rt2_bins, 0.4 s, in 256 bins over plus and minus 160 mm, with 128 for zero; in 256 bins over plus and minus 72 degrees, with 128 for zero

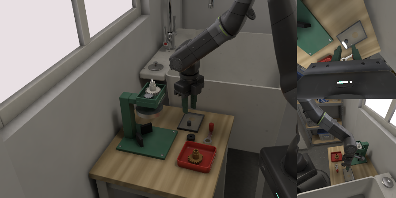R 383 -297 90, 0 0 -100, -79 -61 0, 32. Camera 544 699 761, -1 -85 -53, -100 5 -7

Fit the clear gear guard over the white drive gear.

0 128 128 115 129 128 131 180
